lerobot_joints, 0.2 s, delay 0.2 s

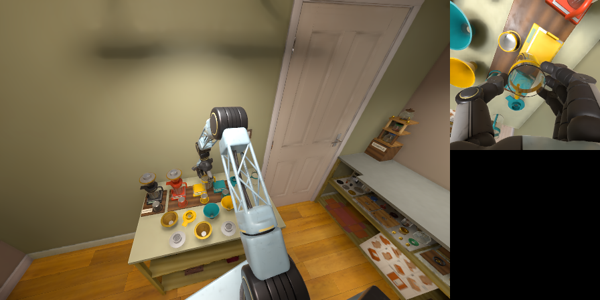R joints 12 49 8 89 -9 43 -10, 801 -83 179, 0 0 -100, 98 18 0, 69, tips 0 -44 175, 30 38 177, 0 49 178, -30 39 177. Torso joints 632. Base. Camera 19 162 1001, 73 -38 -58, -46 -89 0
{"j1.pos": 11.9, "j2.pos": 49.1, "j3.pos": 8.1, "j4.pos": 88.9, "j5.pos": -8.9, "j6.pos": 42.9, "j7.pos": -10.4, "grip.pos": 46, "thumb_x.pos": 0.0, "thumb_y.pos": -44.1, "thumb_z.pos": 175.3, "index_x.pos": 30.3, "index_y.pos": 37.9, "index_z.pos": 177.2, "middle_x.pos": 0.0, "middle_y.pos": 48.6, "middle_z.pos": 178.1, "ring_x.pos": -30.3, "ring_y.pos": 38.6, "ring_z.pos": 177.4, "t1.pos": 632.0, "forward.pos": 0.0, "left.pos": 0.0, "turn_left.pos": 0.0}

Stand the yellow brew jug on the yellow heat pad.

{"j1.pos": 6.6, "j2.pos": 54.8, "j3.pos": 6.4, "j4.pos": 81.4, "j5.pos": -7.4, "j6.pos": 43.7, "j7.pos": -2.6, "grip.pos": 36, "thumb_x.pos": 0.0, "thumb_y.pos": -24.0, "thumb_z.pos": 171.3, "index_x.pos": 30.3, "index_y.pos": 32.4, "index_z.pos": 176.4, "middle_x.pos": 0.0, "middle_y.pos": 29.1, "middle_z.pos": 175.9, "ring_x.pos": -30.3, "ring_y.pos": 31.4, "ring_z.pos": 176.3, "t1.pos": 632.1, "forward.pos": 0.1, "left.pos": 0.0, "turn_left.pos": 0.0}
